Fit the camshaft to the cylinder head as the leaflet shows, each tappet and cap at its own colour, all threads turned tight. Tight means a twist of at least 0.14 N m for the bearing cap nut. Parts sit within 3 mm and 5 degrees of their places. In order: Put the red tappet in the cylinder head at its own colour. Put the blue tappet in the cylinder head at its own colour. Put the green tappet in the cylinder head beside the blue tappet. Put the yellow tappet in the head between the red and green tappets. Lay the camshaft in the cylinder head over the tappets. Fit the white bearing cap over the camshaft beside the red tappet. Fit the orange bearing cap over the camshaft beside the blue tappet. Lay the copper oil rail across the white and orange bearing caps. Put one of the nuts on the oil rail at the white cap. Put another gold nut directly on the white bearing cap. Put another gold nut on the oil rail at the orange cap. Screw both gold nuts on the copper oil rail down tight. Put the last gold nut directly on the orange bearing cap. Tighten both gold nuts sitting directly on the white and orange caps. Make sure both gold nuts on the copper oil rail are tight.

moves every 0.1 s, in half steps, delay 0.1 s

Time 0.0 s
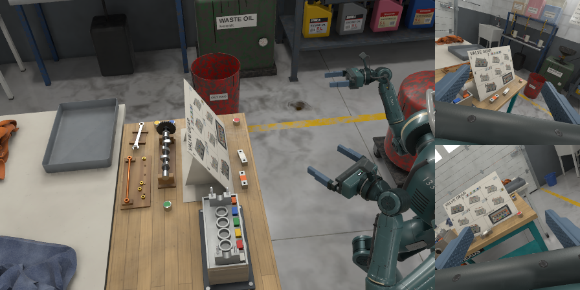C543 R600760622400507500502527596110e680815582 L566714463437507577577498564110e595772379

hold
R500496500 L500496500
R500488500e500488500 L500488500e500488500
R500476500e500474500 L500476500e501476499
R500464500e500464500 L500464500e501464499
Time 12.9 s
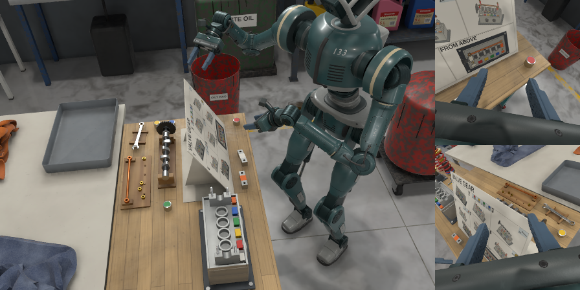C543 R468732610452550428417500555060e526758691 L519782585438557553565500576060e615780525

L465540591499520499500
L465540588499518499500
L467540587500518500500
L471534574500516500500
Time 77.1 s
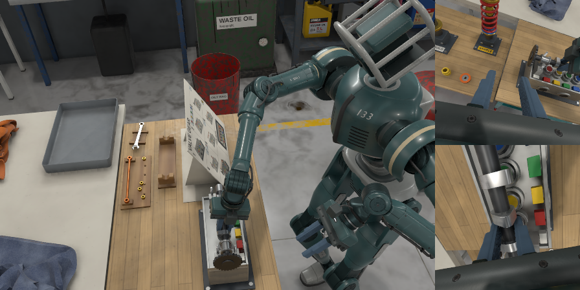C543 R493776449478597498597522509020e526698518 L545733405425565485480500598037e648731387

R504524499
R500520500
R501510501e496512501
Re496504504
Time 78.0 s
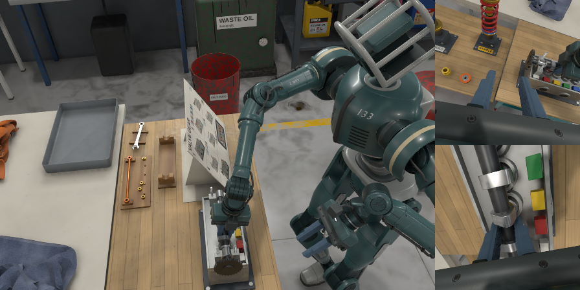C543 R493782449477597497597523509024e525702517 L545733405425565485480500598037e648731387

hold
hold
hold
hold
hold
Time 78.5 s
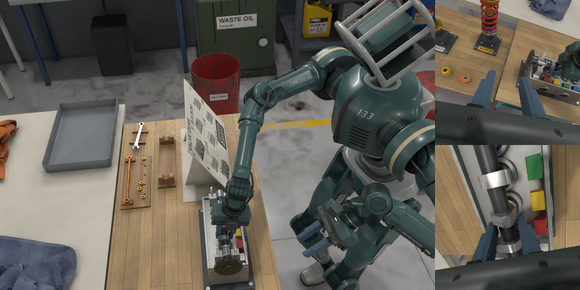C543 R493782449477597497597523509030e525703517 L545733405425565485480500598037e648731387

R500502500
hold
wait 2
R503482500
R508464500 L498502504500502500514
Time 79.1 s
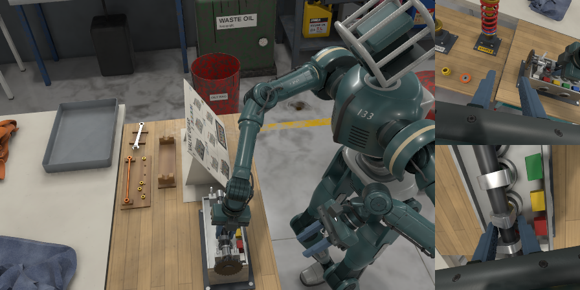C543 R493782449478597498597523509030e525702517 L545733405425565485480500598037e648731387

R511452503 L492512532500508500500
R510448505501498501500 L484526562500518500500
R504448513506486503500 L478536584500524500500
R501448521511474503500 L473544600500528500500
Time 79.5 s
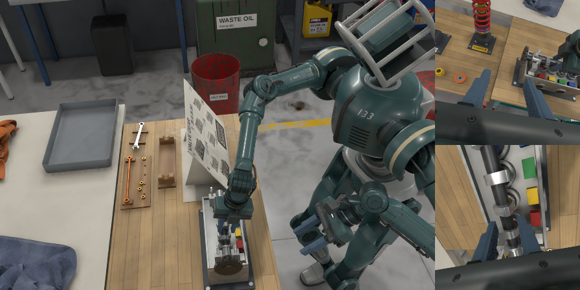C543 R495772449477597498597523511030e525694520 L543737414424565491489500599051e643736387

R496448525514468503500 L472546607500530500500
R496448525515466505500 L472546607500530500500
R496448525514466506500 L473544605500530500500
R496448525514466506500 L475544604500530500500
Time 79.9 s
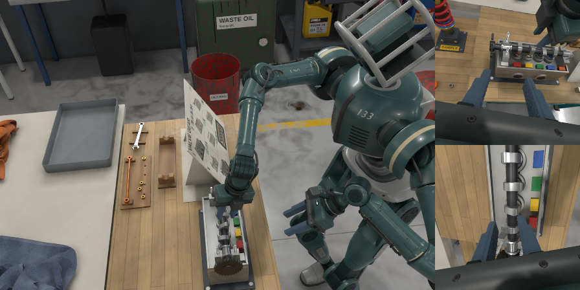C543 R495762454474597501591524533030e525688523 L538745434424564506508500600051e632746390

R495448527514466506500 L475546607500532500500
R496450525514468506500 L475546607500530500500
R498448527515468505500 L475544607500530500500
R498450527515466505500 L476544605501530499500
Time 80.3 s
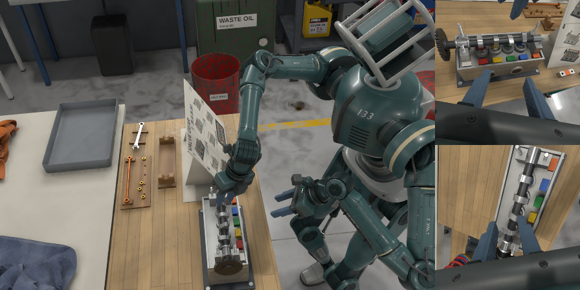C543 R495750459469595504579523557030e525680528 L533755457427564523530501595051e619757398

R496454528514466506500 L477544604501530499500
R495458530514468506500 L476544603500530500500
R496460534514468506500 L476546605500530500500
R496466537513466505500 L477544604501530501500
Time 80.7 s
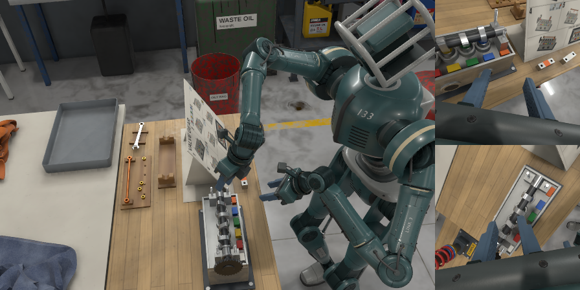C543 R494740466464593506561519577030e525674534 L528765480434565539551500586051e607765409

R493470539511466506500 L477544604501530501500
R493476539508468512500 L477544604500530500500
R493480542505468514500 L478542601501530499500
R493482545505466514500 L478542601501530499500
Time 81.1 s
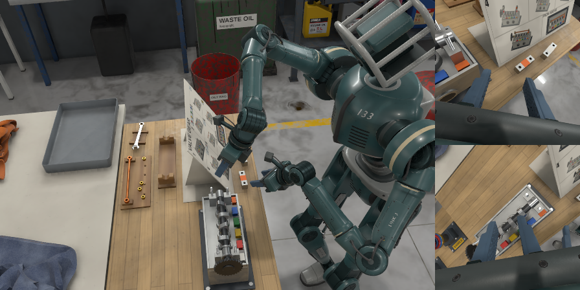C543 R493734474457590503538515591030e525668544 L523774503445565553569501572051e597769421

R493488548504468513500 L479542603503530500500
R493492551504468513500 L479544603501530501500
R492496552505466514500 L478544601500530500500
R493498554505466514500e504492574 L478544601501530499500
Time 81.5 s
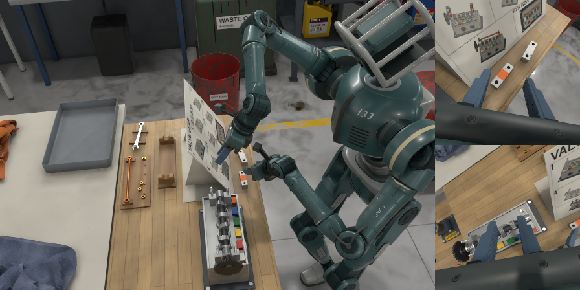C543 R492731485447585493510514599030e524664563 L519785528460564565585501552051e584769438

R493498554504468513500e506496577 L478542601503530500500
R496498551504466513500 L479540597501528501500
R496498551505466514500 L484534582500522500500
R496498548505468514500 L487526559501516499500
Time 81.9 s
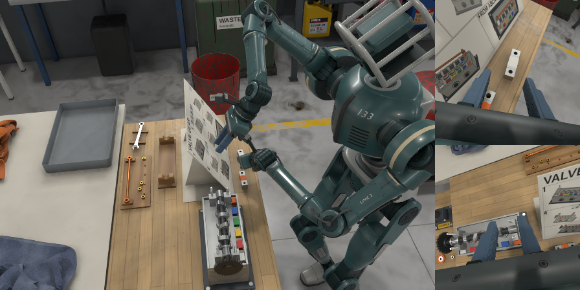C543 R491730495442580483486511598030e525664576 L515794548474564572594501534051e577766451

R496500542505468514500 L492514532501510499500
R496502540504466513500e506536579
R496504551501466513500e507560601
R497506564498466513500e517582616
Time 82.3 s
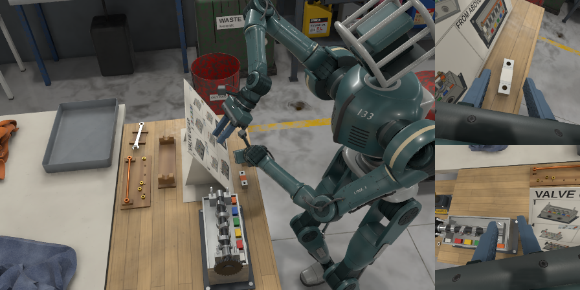C543 R490730505440574471461505592030e527669593 L513797556480564574597500526051e574764459

R497508564495466513500e528592614
R497510552495468513500e534592597
R499508540497472511500e535580574
R498506530497480508500
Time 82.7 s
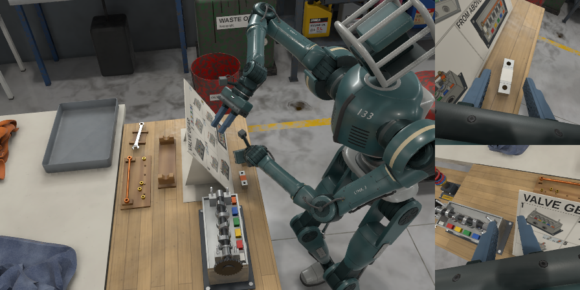C543 R490732518442567454439502579030e533688617 L513797556480564574597500526051e574764459

R500504517498488504500
R500502506
hold
hold
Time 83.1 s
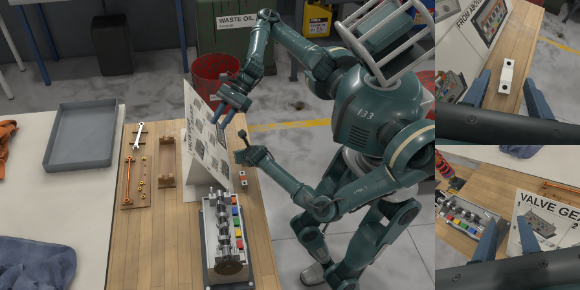C543 R490733522444564447431500573030e537696624 L513797556480564574596500526051e574764459

L500514503500500500484
L501528504
L503534506
L501532504
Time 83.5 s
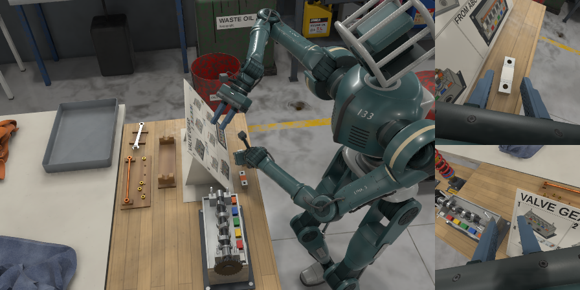C543 R490733522444564447431500573030e537695623 L513800556480564574596500526037e575765460

L501528504
L500526506
L500526506
L498524504
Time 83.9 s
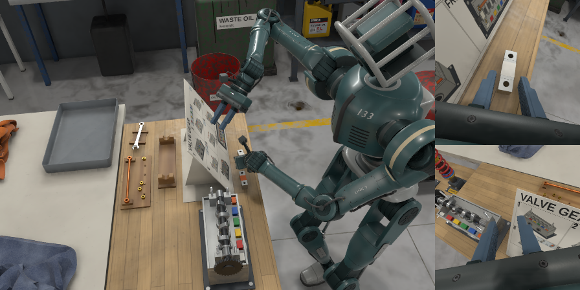C543 R490733522444564447431500573030e537695623 L514806557480564574597500526035e576766462

L497514503
L499504501
L500500500
hold
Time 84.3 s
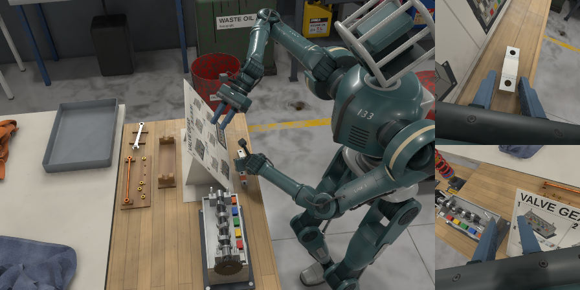C543 R490733522444564447431500573030e537695623 L513810558480564574597500526035e576766464

L500500500500500500466
hold
hold
hold
hold
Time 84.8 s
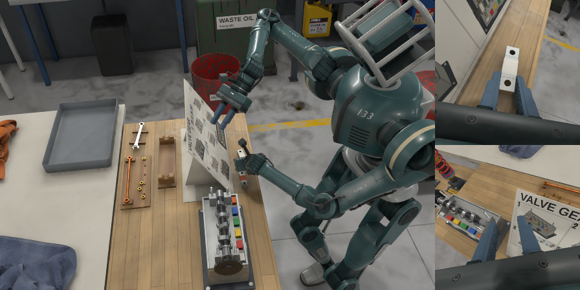C543 R490733522444564447431500573030e537695623 L513810558480564574597500526022e576766464

hold
L500480500
L502460493
L503454459500488500500
R500500500 L505456424500474500500e528522422
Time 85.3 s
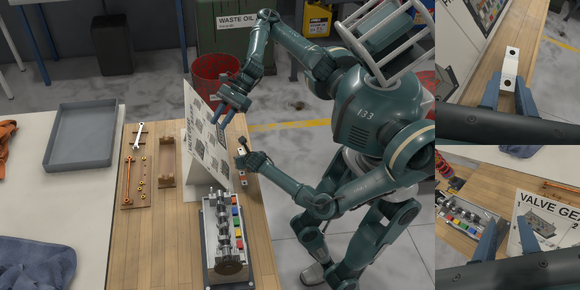C543 R490733522444564447431500573030e537695623 L513805558480564574596500526022e575766462

L510454403500468500500
L512454403500468500500
L510454403500468500500
L510454403500468500500
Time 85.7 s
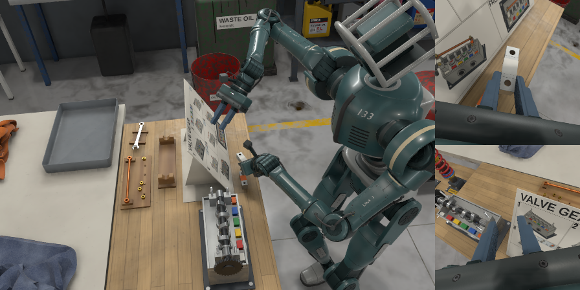C543 R490733522444564447431500573030e537696624 L515794537462564567587500549022e584770441

L507454403500468500500
L503452401500468500500
L500448404500468500500
L497446404500468500500
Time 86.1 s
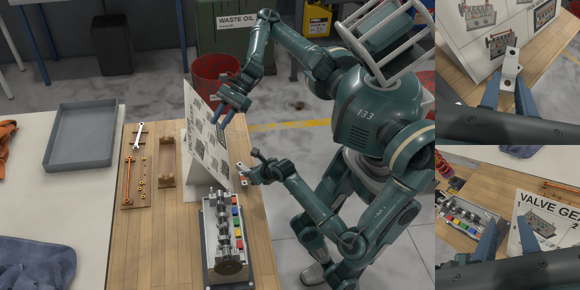C543 R490733522444564447431500573030e537696624 L516785518449564558575500566022e591771431

L495446405500468500500
L493444405500468500500
L491442404500468500500
L491444406500468500500
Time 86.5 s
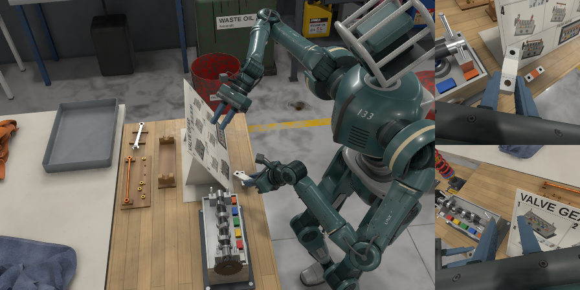C543 R490733522444564447431500573030e537696624 L515772495436564542555500584022e596768420

L491448404500468500500
L488454401499466499500
L484466396499466499500e511486476
L479478393500466500500
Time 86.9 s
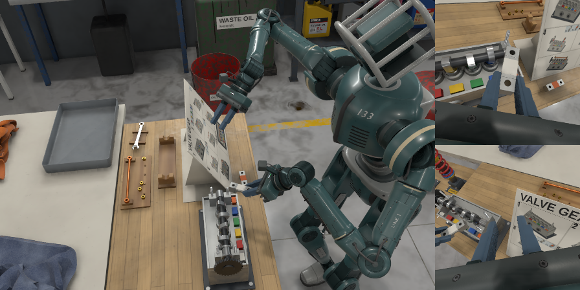C543 R490733522444564447431500573030e537696624 L513762476428564527535500594022e597765415

L476492390500466500500
L473502393500468500500
L472508395500468500500
L473512396499468501500
